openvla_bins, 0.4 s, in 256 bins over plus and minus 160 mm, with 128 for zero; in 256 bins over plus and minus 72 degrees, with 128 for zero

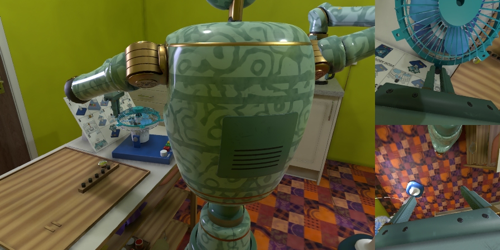R 484 -201 936, -1 92 39, -91 -17 37, 110. L -343 -61 1142, 0 92 39, -21 38 -90, 14. Base. Camera 573, 0 -92 -38

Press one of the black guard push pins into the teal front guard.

128 128 128 128 128 128 255 128 130 128 128 128 128 1 128 128 128
